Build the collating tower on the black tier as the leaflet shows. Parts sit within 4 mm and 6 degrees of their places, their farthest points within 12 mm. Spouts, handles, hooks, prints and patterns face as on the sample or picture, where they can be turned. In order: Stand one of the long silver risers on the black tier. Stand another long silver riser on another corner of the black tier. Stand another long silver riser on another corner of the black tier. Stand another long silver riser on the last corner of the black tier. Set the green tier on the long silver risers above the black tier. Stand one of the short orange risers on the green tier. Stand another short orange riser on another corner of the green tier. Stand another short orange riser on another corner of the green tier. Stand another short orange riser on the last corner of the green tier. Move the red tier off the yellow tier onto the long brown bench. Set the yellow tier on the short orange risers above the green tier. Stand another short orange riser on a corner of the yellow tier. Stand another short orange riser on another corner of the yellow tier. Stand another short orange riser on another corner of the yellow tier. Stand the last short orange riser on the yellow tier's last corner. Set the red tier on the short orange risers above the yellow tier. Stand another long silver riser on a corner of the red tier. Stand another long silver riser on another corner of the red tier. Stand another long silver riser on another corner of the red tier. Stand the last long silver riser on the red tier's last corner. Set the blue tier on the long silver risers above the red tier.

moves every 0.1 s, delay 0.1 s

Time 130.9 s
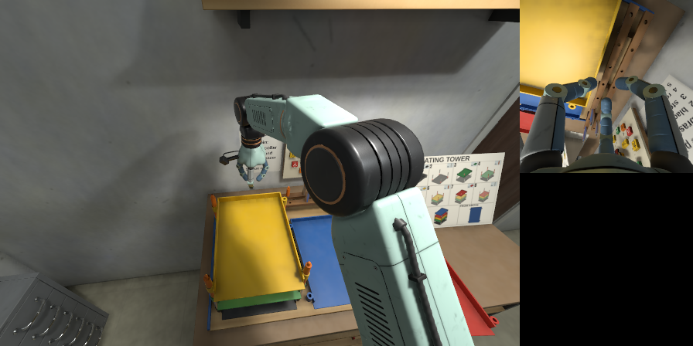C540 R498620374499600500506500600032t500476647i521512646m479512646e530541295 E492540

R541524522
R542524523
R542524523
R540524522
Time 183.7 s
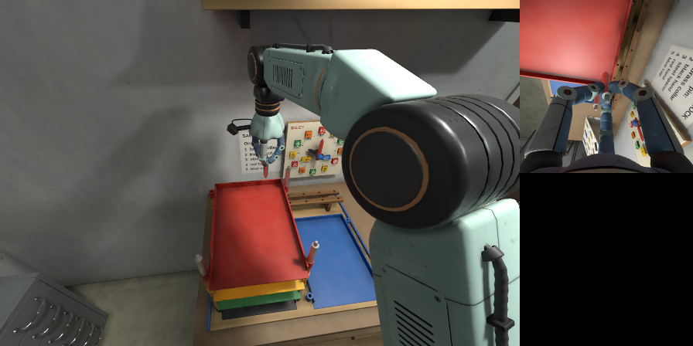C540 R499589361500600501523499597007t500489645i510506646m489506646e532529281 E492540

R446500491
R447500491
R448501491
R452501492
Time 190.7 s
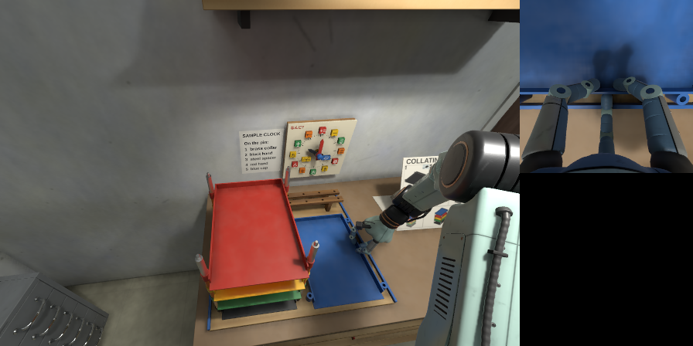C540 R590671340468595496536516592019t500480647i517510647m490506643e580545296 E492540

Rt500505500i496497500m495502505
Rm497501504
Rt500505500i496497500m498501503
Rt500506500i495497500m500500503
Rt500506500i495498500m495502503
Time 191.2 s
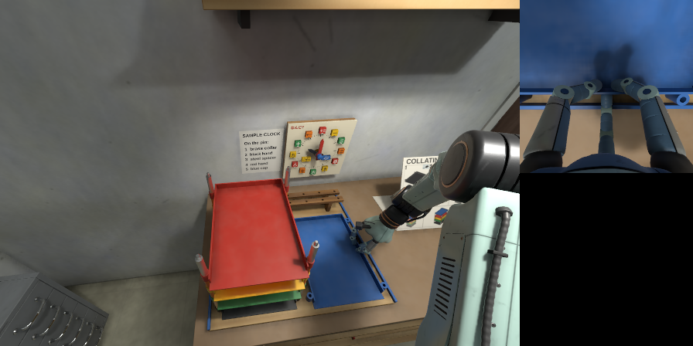C540 R590672340468595496536516592012t500484647i514508647m492505644e580545296 E492540

Rt500507499i495497500m495502502
Rt500508498i494497499
Rt500509498i493497499
Ri493497499
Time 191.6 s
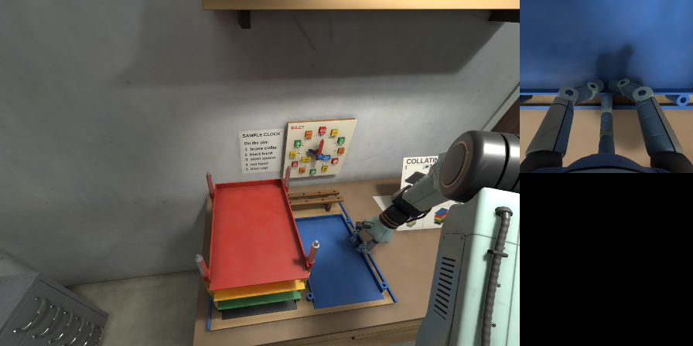C540 R590671340468595496536516592007t500487648i510505648m492506645e580545297 E492540

Rt500509496i491496495m503498499
Rt500520488i477488483m517489488
Rt500530478i467482468m529482475
Rt500532475i465482464m532480469
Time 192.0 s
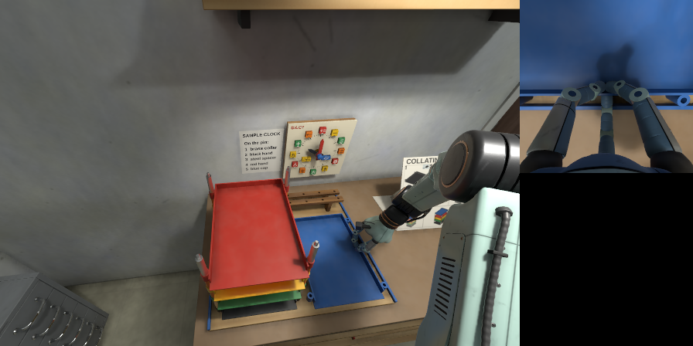C540 R590672340468595496537516592001t500491647i506501646m492506644e580545296 E492540

Rt500531476i466483465m531481470
Ri466484466
Rt500530477
hold
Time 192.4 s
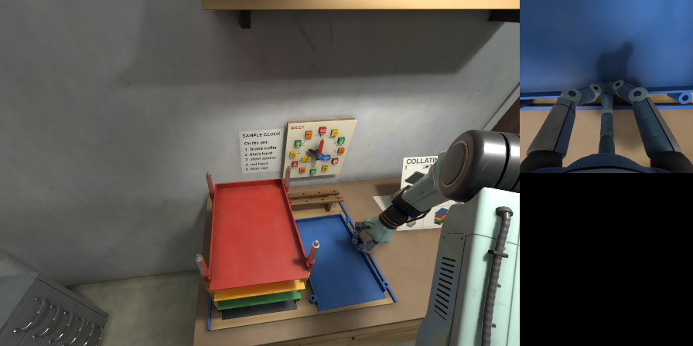C540 R590672340469595496537516592000t500492646i506500645m493506644e579545296 E492540

hold
R501498501499501502500
R502493501499502503500
R505485501500503503500m531480471
R506479500500504503500
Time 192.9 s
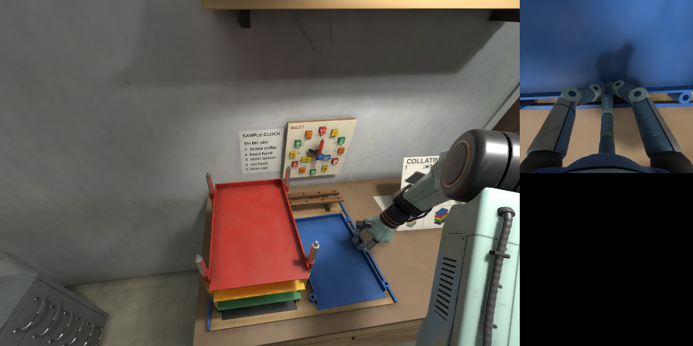C540 R591669340468595497539516590000t500492646i506501645m492507644e579544295 E492540

R505481499500503503500
R503485500500502502500
R502491501
R501497500
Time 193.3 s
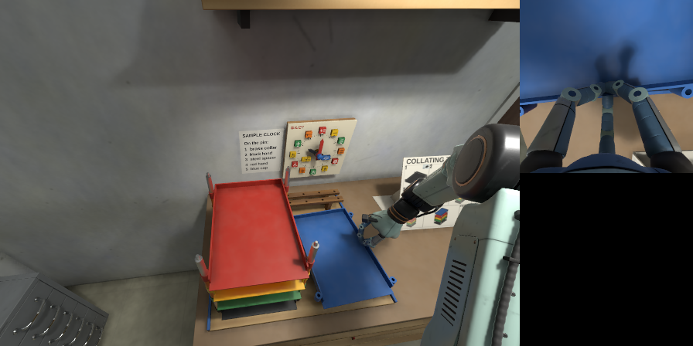C540 R592663340466594499542516589000t500492646i506500645m493507644e579541292 E492540

hold
R500500499499500502500
hold
R500499500
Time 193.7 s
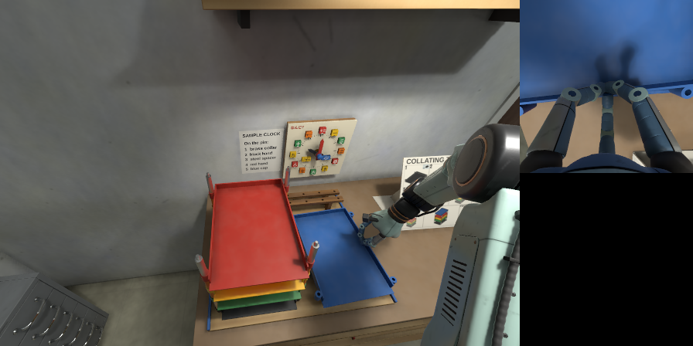C540 R592663340466594498542517589000t500492646i506500645m492507644e579541292 E492540

R500498500500500502500
R500496500
R500491500
R500482500
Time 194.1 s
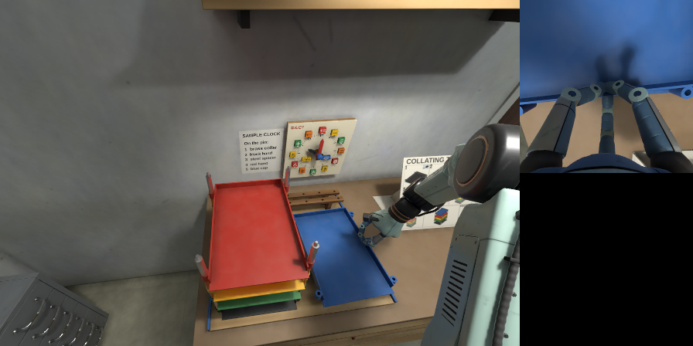C540 R592661340465594498542517589000t500492646i506500645m492507644e579540291 E492540

R500473500
R500462500
R500453500
R500447500
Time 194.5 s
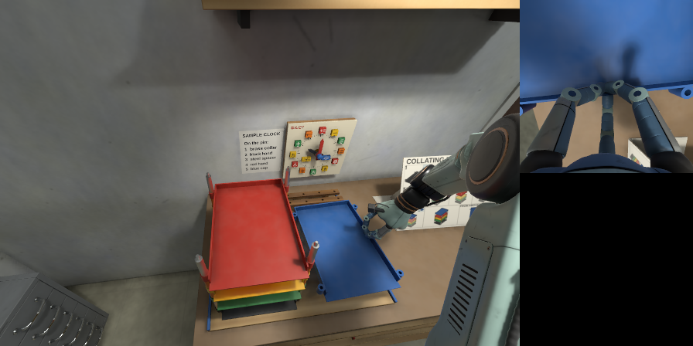C540 R592646340466594498542517589000t500492646i506500645m492507644e575533285 E492540

R500445500
R500443500
R500443499
R500443500
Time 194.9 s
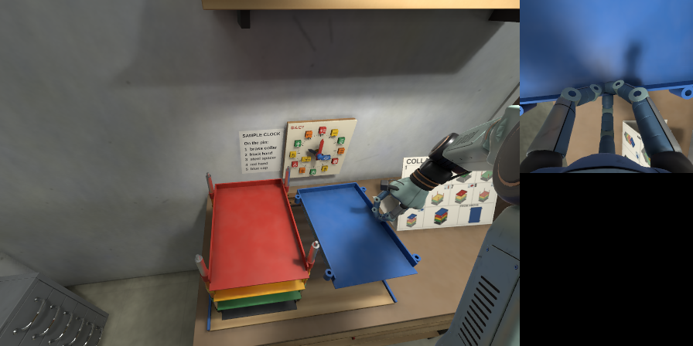C540 R592622340466594498542517589000t500492646i506500645m492507644e570526276 E492540

R499443500
R498444500
R497444500
R492446499
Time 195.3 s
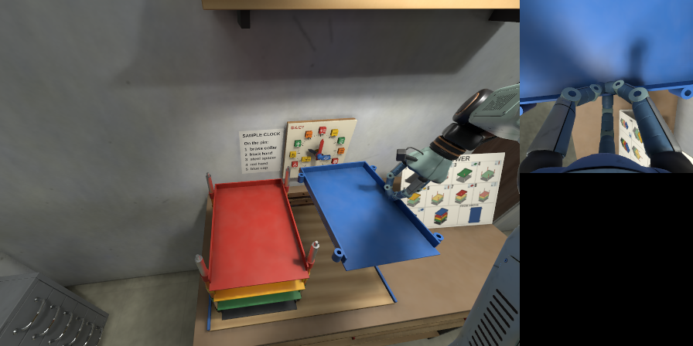C540 R592597340466594498542517589000t500492646i506500645m492507644e566522270 E492540

R486450498
R476459497
R467470497500501503500
R458483496
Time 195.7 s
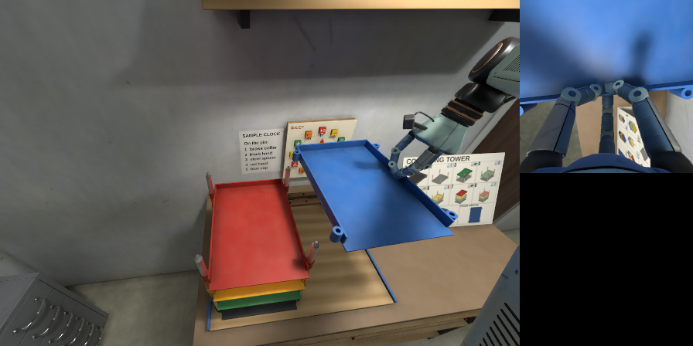C540 R582580339465594499543517589000t500492646i506500645m492507644e561519264 E492540

R451493495
R446500494
R444504494499501502500
R444507494
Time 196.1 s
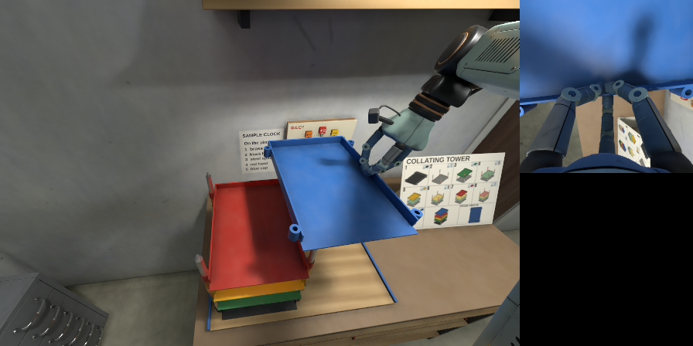C540 R559579336465594498544518588000t500492646i506500645m493507644e553515256 E492540

R444507495
R445506495500501503500
R446507494
R449507495
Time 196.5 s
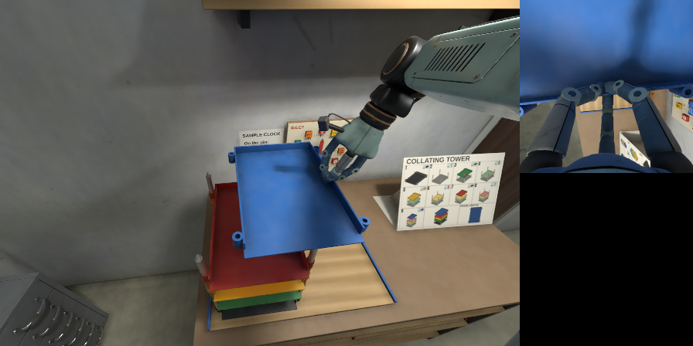C540 R535583334464593499544518588000t500492646i506500645m493507644e550514249 E492540

R454508496
R463508496
R474508497
R485506499500501502500
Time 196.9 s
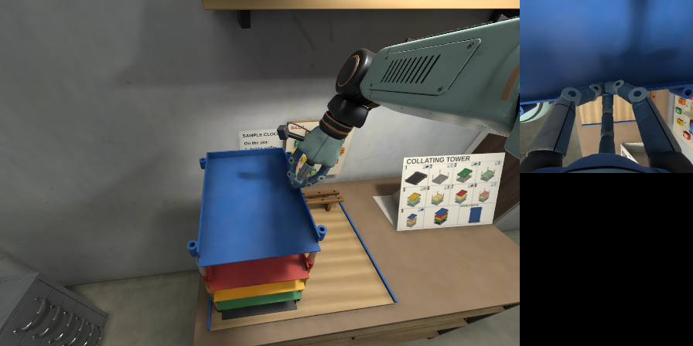C540 R519586332464593499544518588000t500492646i506500645m493507644e549513248 E492540

R493504500
hold
hold
R500499500500500502500
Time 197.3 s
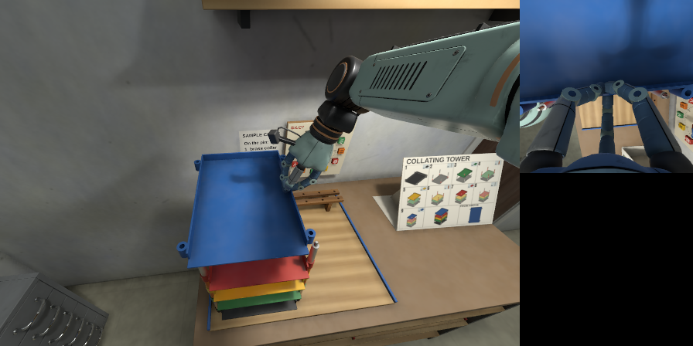C540 R517588332464593499545518587000t500492646i506500645m493507644e549514248 E492540

hold
Ri466484466
hold
hold
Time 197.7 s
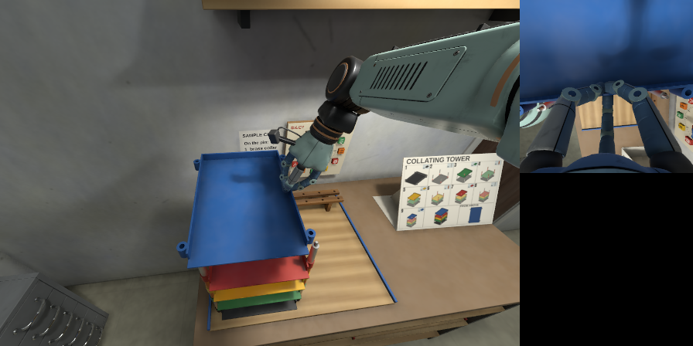C540 R517588332464593499545519587000t500492646i506500645m493507644e549514248 E492540

R502499500
R504500500
R505500501
R505500501
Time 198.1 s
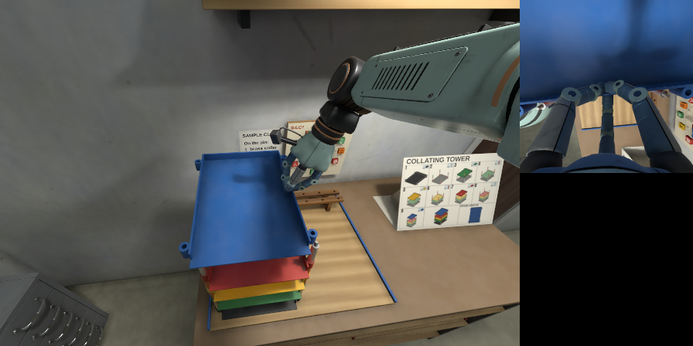C540 R518588332464593499545519587000t500492646i506500645m493507644e549514248 E492540

R504500500499500501500
R505501500
R505501501499501501500
R505501500
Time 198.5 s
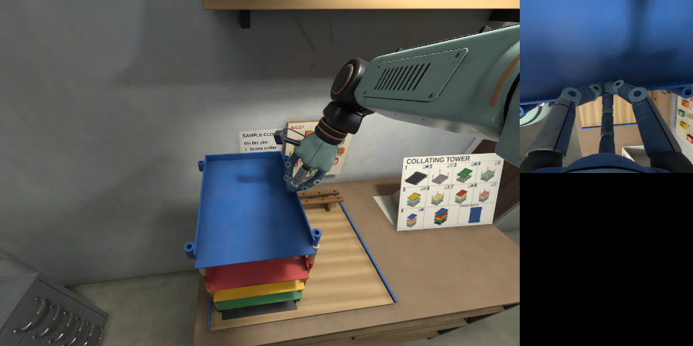C540 R520589333464593498546519587000t500492646i506500645m493507644e549514249 E492540

R505501500
R504502500
R502503500
R501504500
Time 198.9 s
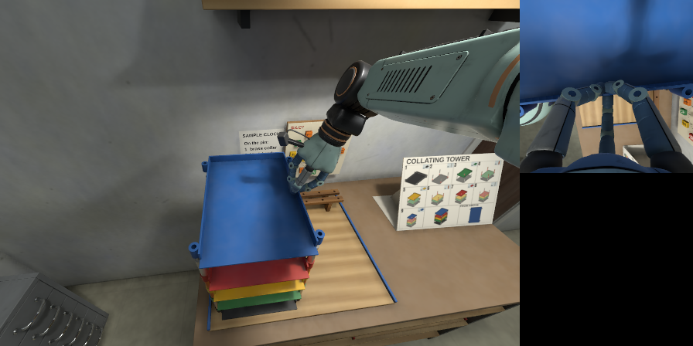C540 R522590333464593498546519587000t500492646i506500645m493507644e549514249 E492540

R500504500
R500504500500500501500
R500504500
R500504500500500500500
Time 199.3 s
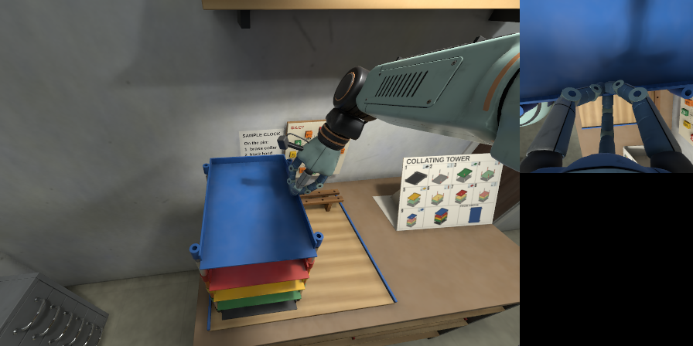C540 R522592333464593498546519587000t500492646i506500645m493507644e549514250 E492540

R500504500
R500504500500500500500
R500503500500500500500
hold
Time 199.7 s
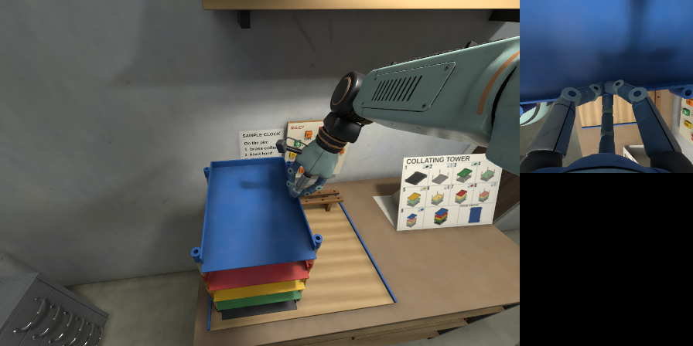C540 R522594333466594499546518587000t500492646i506500645m493507644e549514250 E492540

hold
R500499500
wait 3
R500501500500500500500t500519488i477489482m521486485
Rt500503498i496498498m504497498
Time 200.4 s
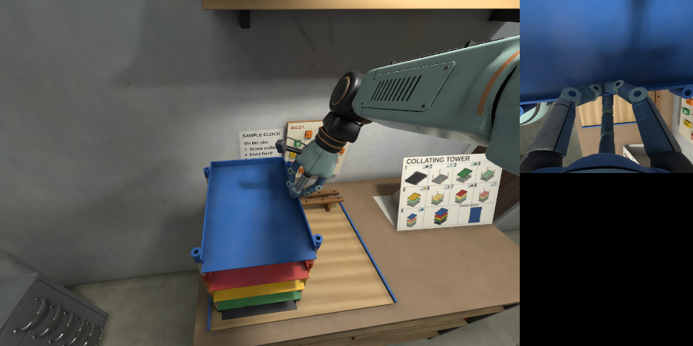C540 R522594333467594499547518587000t500492646i506500645m493507644e549514250 E492540

R500502500t500498500i501501500m499501500
R500502500t500496500i503503500m497502500
Rt500491499i508507500m492504501
Rt500480500i520515501m477511502
